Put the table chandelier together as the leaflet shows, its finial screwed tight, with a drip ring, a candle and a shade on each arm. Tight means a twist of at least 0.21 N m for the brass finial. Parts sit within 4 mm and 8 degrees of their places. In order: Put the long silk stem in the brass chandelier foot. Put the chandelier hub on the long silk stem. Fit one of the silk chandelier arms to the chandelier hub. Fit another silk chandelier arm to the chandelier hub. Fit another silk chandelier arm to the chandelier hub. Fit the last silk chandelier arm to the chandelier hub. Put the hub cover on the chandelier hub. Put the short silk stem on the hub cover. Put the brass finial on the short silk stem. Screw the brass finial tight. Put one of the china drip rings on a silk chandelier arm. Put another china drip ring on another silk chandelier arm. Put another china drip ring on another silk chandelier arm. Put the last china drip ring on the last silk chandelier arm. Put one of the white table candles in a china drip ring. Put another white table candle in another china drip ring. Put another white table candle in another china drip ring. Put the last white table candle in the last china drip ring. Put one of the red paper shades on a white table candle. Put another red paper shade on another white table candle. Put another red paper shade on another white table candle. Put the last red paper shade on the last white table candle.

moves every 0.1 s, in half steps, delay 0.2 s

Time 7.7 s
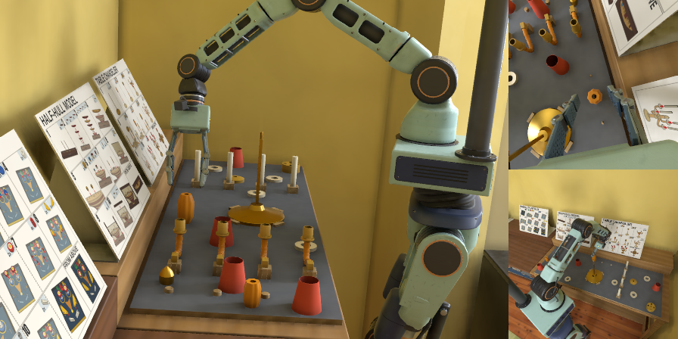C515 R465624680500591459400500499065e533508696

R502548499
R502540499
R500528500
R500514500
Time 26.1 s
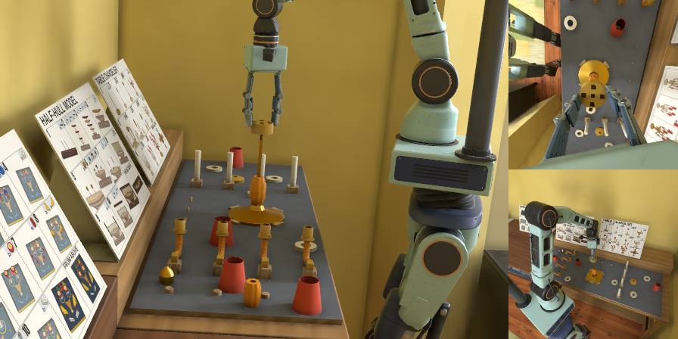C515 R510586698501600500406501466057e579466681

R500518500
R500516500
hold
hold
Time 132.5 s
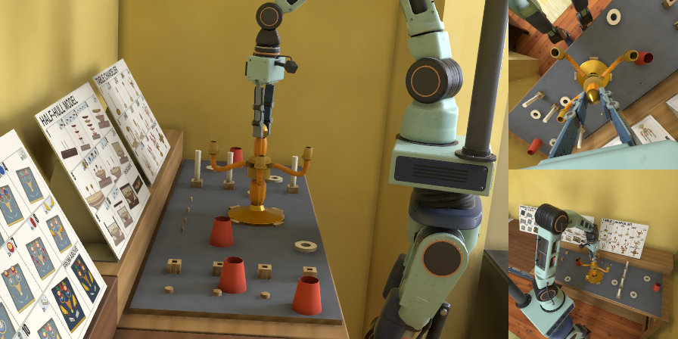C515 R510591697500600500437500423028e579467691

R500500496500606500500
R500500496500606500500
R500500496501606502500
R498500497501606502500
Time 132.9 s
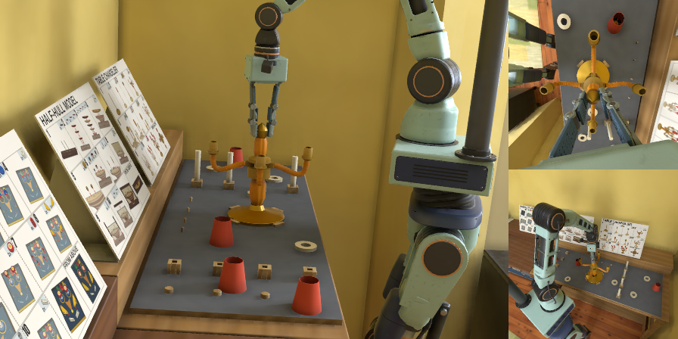C515 R510591698500600500400500492028e578467687

R498500497501606502500e498498494
R498500497499606503500
R498500497499606503500
R498500497501602502500
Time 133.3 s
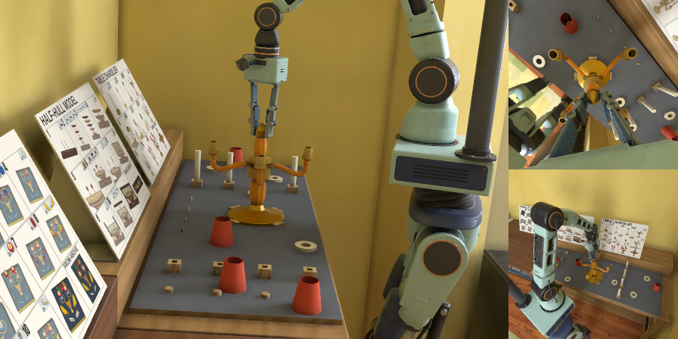C515 R510591697500600501426500567028e577467685

R498500497501584502500
R498500497501560502500
R498500497501532502500
hold
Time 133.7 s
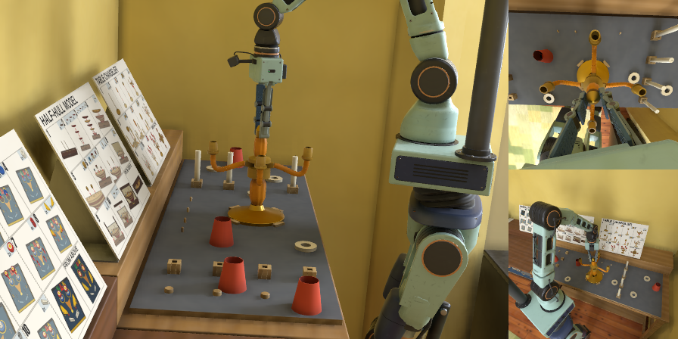C515 R510592697501600500480500598028e577467683

hold
R498500497501498502514
hold
hold
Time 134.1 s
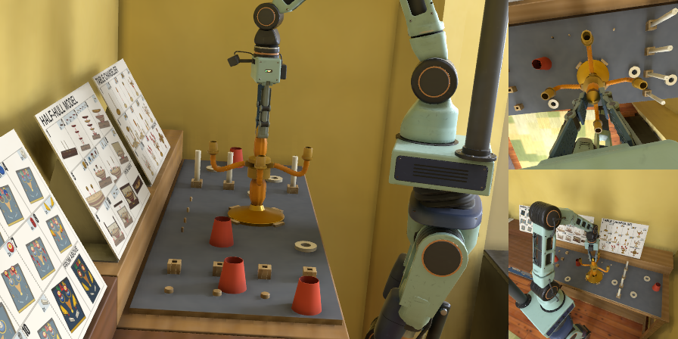C515 R510592697500600500484500599029e577467683

hold
R502500503500496500500
R501500502500478500500
R500500500500454500500
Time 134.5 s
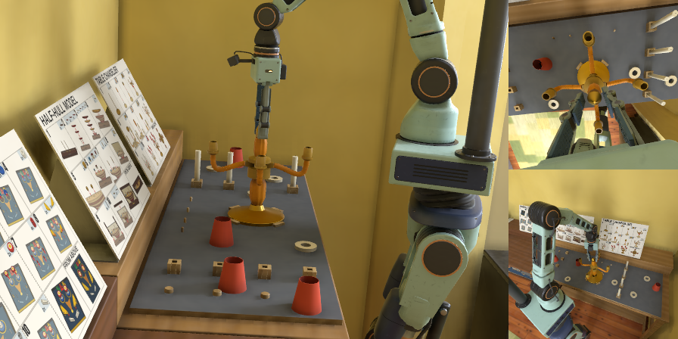C515 R510592697500600500483500599042e577467682

R500500500500426500500
R500500500500404500500
R500500500500396500500
R500500500500394500500
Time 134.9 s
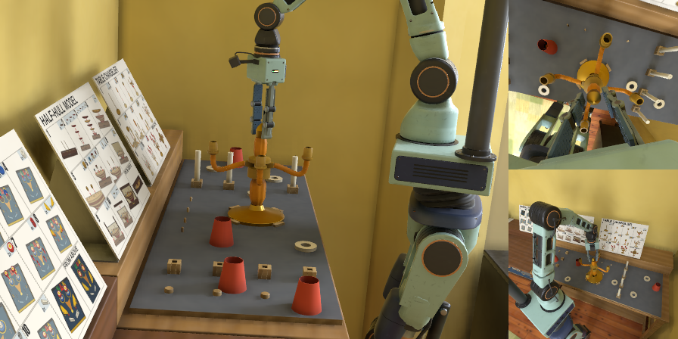C515 R510591697500600500429499570042e578467684

R500500500502392499500
R500500500501394497500
R500500500499394498500e504504521
R500500500500394500500
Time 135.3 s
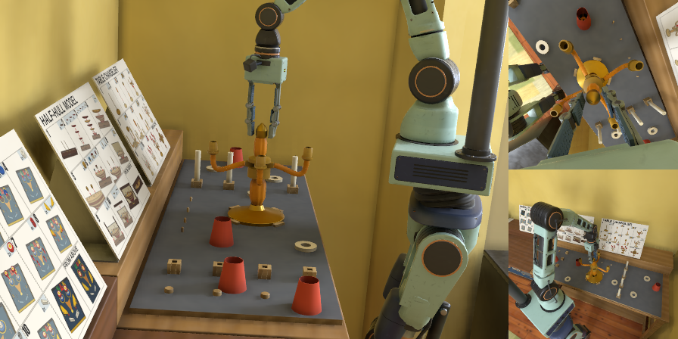C515 R510591697500600501400500506042e578467687

R503500501500394500500
R500500500499392498500
R500502500501394497500
R500502500502396499500
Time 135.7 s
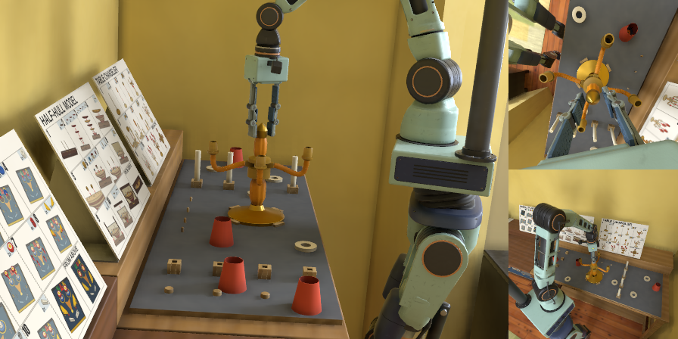C515 R510591697500600500427500431042e579467690

R500500500500396500500
R500498500499394498500e505504526
R500500500499394498500
R498500501500392500500
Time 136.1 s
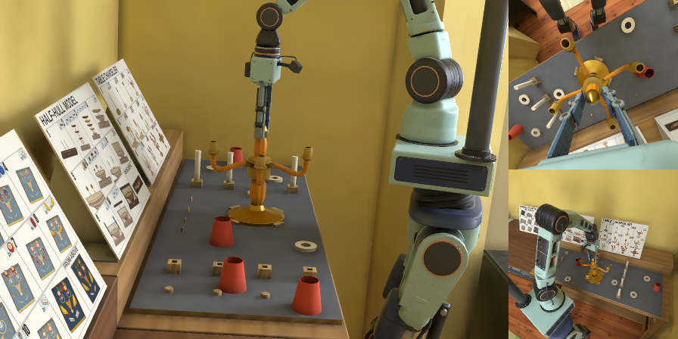C515 R510591697500600501498501400042e580468694

R500500500500394500500
R500500500500394500500
R500502500502394499500
R500502500502396499500e503508531
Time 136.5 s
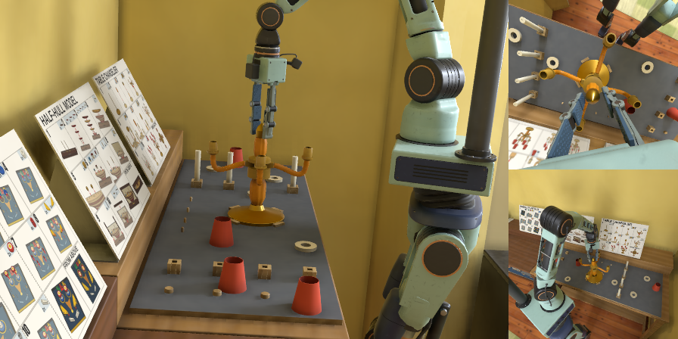C515 R510591697499600500572501431042e581469699

R500500500499394498500
R501500502499394498500
R500500500500394500500
R500500500500394500500
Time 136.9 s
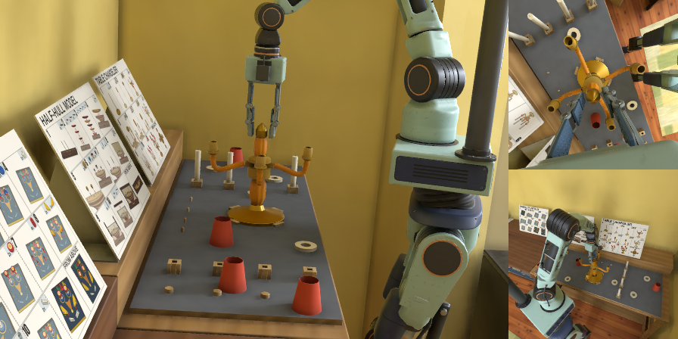C515 R510592697500600500600500504042e581471706

R500500500500394500500
R500500500500400500500e505522544
R500500500502416499500
R498500501500440500500
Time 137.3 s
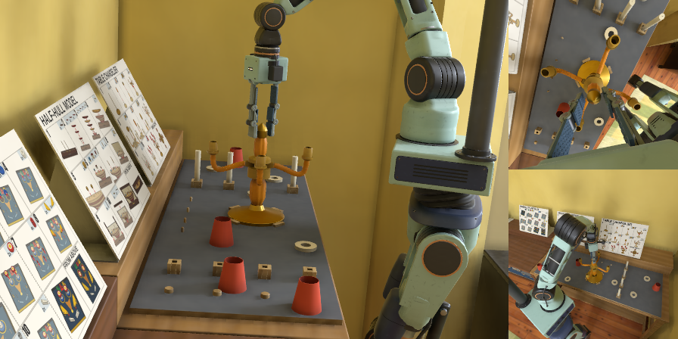C515 R510591697500600500567500574042e582475715

R500500500500468500500
hold
hold
R499500498500502500479
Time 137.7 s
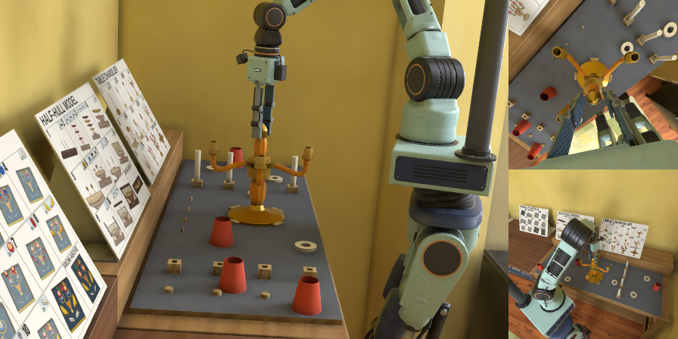C515 R510591697499600501543500590042e583477718

hold
hold
hold
R499500498
